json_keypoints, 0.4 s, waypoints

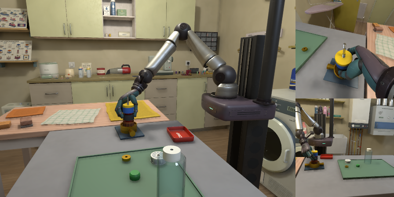R 559 66 909, -7 53 -84, 99 13 0, 45, tips 15 16 124, 24 76 125, 6 76 125, -10 40 65, -21 39 59. Base. Camera 549 941 1187, -9 -97 -22, -100 10 0
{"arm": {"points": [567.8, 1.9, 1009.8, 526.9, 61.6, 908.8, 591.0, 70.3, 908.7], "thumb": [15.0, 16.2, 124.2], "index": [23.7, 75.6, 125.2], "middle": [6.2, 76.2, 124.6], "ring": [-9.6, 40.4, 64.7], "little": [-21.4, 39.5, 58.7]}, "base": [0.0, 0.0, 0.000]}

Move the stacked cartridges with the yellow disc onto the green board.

{"arm": {"points": [567.9, 1.9, 1018.6, 534.9, 62.7, 917.6, 583.2, 69.2, 917.5], "thumb": [17.9, 47.2, 116.2], "index": [22.2, 59.1, 122.2], "middle": [5.7, 60.2, 120.7], "ring": [-9.6, 40.4, 60.6], "little": [-20.6, 40.0, 55.1]}, "base": [-0.1, -0.1, 0.000]}
